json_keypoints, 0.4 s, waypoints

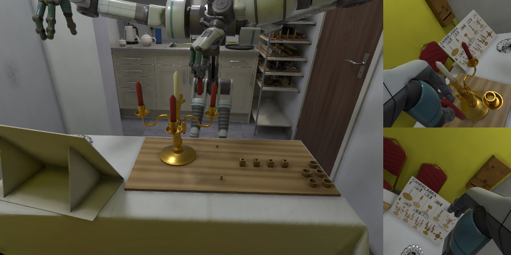R 605 -509 485, 0 0 -100, 100 0 0, 119, tips 21 -14 152, 30 130 154, 6 130 154. L 513 -9 340, 3 0 -100, -89 45 -3, 7, tips 22 -43 153, 34 -73 154, 8 -68 154. Base. Camera 1419 96 565, -88 -14 -46, -16 99 1
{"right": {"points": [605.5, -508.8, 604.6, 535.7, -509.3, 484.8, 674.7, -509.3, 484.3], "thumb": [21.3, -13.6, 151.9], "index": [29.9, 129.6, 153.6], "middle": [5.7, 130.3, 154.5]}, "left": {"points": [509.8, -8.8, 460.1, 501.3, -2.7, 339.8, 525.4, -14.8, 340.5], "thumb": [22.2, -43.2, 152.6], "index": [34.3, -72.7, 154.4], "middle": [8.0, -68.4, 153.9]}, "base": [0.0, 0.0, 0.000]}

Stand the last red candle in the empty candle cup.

{"right": {"points": [605.3, -509.5, 603.4, 535.6, -509.5, 483.5, 674.6, -509.5, 483.3], "index": [30.0, 129.5, 153.6], "middle": [5.7, 130.2, 154.5]}, "left": {"points": [482.6, -96.2, 469.6, 477.1, -91.8, 349.4, 494.9, -100.9, 349.9], "thumb": [23.1, -67.6, 143.4], "index": [31.2, -58.7, 149.4], "middle": [7.6, -56.8, 148.2]}, "base": [-0.1, -0.1, 0.000]}
